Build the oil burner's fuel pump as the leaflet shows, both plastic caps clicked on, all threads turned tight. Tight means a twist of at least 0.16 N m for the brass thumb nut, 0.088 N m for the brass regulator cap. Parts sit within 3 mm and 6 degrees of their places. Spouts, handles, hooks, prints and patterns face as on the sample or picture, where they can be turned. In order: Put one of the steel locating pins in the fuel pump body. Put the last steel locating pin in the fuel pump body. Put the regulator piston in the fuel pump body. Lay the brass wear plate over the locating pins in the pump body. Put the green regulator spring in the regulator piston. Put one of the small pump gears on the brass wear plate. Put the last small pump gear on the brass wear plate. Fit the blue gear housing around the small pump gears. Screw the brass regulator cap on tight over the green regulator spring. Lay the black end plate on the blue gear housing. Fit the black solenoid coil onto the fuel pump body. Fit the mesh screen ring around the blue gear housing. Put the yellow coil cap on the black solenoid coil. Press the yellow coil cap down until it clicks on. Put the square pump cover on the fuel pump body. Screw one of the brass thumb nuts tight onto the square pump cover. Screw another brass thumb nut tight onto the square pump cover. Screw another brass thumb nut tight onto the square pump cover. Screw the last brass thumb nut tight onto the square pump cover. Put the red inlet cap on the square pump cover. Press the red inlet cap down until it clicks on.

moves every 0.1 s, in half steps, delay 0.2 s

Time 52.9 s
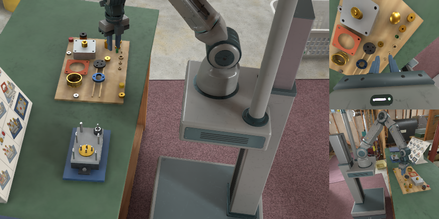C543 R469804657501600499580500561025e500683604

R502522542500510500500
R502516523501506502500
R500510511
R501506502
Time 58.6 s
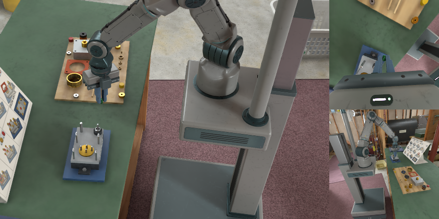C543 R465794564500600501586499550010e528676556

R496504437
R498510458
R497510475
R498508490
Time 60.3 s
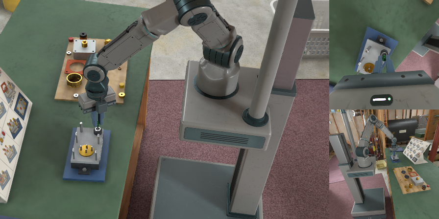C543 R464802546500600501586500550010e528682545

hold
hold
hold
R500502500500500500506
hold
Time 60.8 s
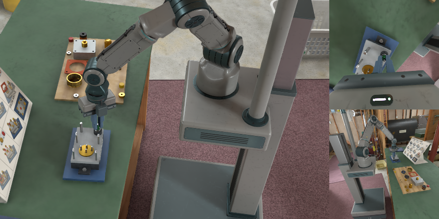C543 R464804546500600500586500550010e526684544

hold
hold
R500494500
R500482500
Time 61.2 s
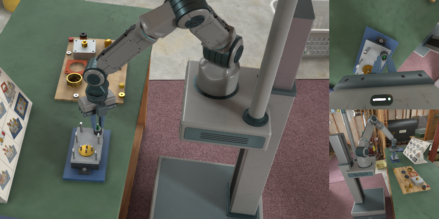C543 R464804546500600500586500550016e526684544

R496472508
R492466520500504500500
R480474544500506500515
R466488572500508500500
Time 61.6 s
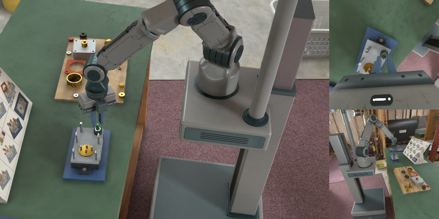C543 R464800546500600501586500550016e528682545

R456506595500510500500e456504526
R451516605500512500500e444512529
R451526605500512500500e437520531
R450530603500512500500e434524535
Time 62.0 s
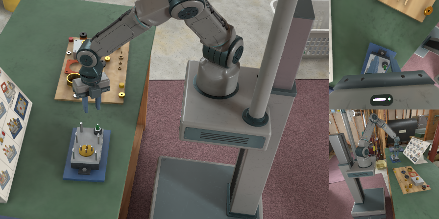C543 R457798561500600500590500545031e523681550

R452536602500512500500e433530537
R451538601500510500500e433532539
R457540592500510500500e438534540
R463538575501508502500e448530534
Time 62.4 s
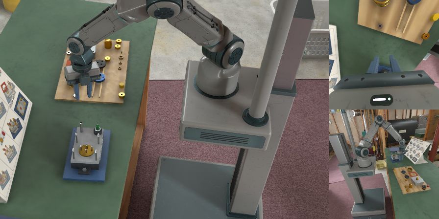C543 R447804582501600500593499537031e509686557

R475534554501506502500e463526526
R484526533500504500500e475518518
R492518518500504500500e486512509
R496512508e494504502
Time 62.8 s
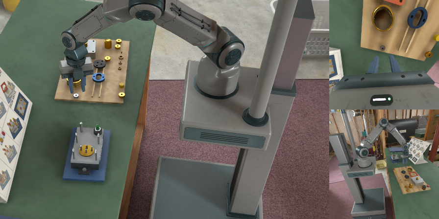C543 R440811597501600500595499532031e498694564

R499508503
hold
hold
hold
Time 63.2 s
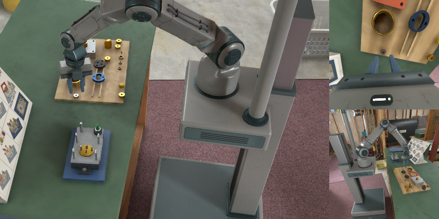C543 R440813598501600500595499531031e495696565

R499510503
R497520503
R497532503
R496536501
R498532501
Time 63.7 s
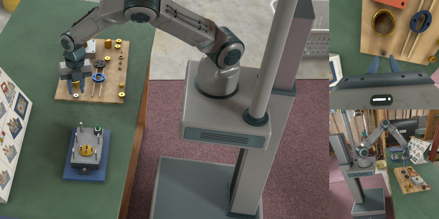C543 R439815598501600500595499531031e494697565

R498522501501500502500
R502512499
R502508499
hold
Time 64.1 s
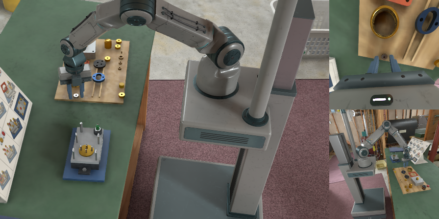C543 R439820599500600500595500531031e492700566

hold
hold
R500502500500500500497
hold
R500502500500500500497
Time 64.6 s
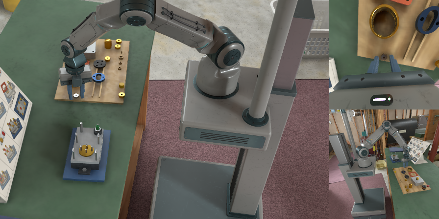C543 R439821599500600500595500531031e491700566

hold
R500502500500500500497
hold
R500502500500500500497
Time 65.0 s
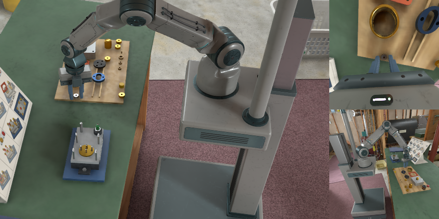C543 R439821599500600500595500531026e491700566

hold
R500502500500500500497
hold
R501502502500500500497
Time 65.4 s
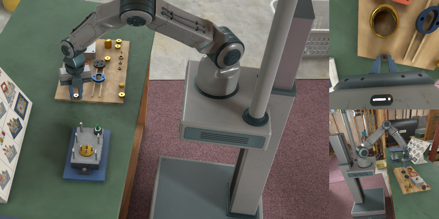C543 R439821598500600500595500531020e491700566

hold
R500500500
R500488500
R501474497
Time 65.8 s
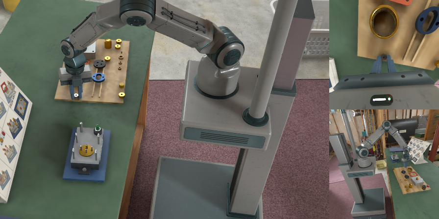C543 R439821599500600501595500531016e491700566

R505462483500502500500
R510454462500506500500
R517448434500508500500
R522446413500510500500e564466447
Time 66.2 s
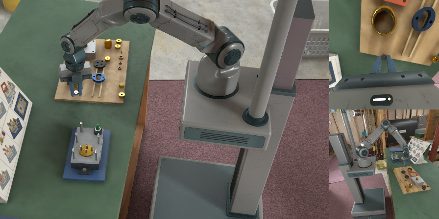C543 R439815597500600500595500530016e494697565

R525450399499512498500e568470441
R526454395499512498500e567474444
R527460392500512500500
R527464392500512500500
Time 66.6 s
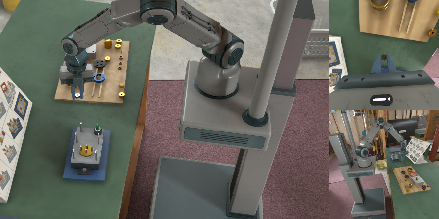C543 R444804579500600500597500523016e506691556

R526468391500512500500
R526470389500512500500
R527478388499512498500
R527484386499512498500e550508456
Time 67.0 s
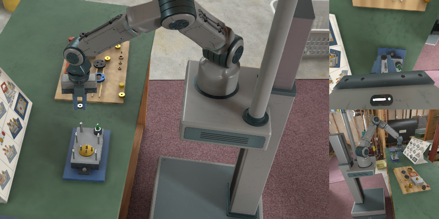C543 R449796557500600501599500514016e518687546

R527496388500512500500e545516454
R527508388500512500500e539522456
R522524407500510500500e524526461
R516540433500508500500e511530466
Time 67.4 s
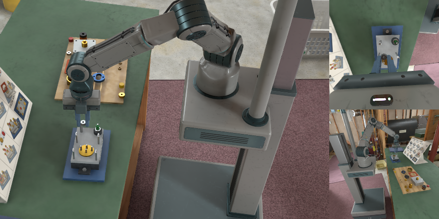C543 R454794533500600501600500506016e528689537

R510542462500506500500e502524476
R504536482e497518486
R501524496498502501500e496508495
R500514500
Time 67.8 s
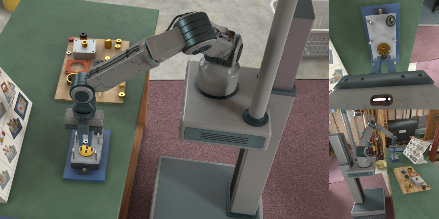C543 R457800521500600501600500500016e532695529

R501506502
hold
hold
R500502500
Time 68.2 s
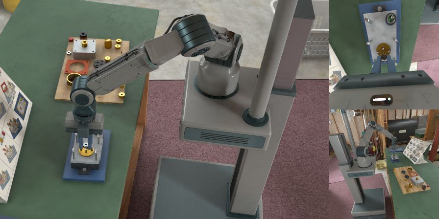C543 R457803521500600500600500500016e531696529

hold
R500510500500498500500
R500516500
R501518502501498502500
R498514501
R500516500
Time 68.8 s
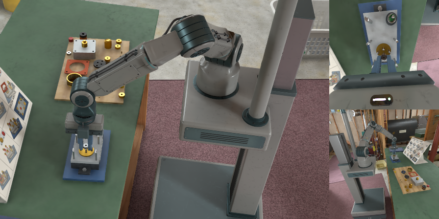C543 R457804521500600500600500500016e530697528

R500518500
R501520502
R500520500
R500514500500500500497
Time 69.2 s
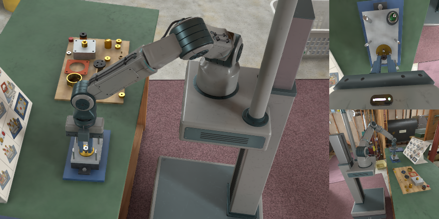C543 R457807521499600501600501501016e530698528

hold
hold
R501504502
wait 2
R500504500500500500507
